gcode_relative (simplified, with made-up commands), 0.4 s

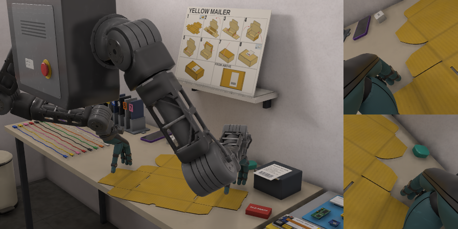R 470 -169 796, -14 1 -99, 89 43 -12, 96, tips 15 -10 123, 21 103 125, 4 105 125, -12 105 122. L 290 218 795, -8 -11 -99, -90 -42 12, 96, tips 15 11 123, 21 -103 125, 4 -105 125, -13 -105 122. Base. Camera -525 -1048 1440, 62 73 -29, 76 -65 -1

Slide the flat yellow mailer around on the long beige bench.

T1 G91 G1 X-0.9 Y-0.7 Z-16.5
T2 G91 G1 X-1.7 Y-0.4 Z-17.4 A0.1 B0.2 C0.1 S96.0
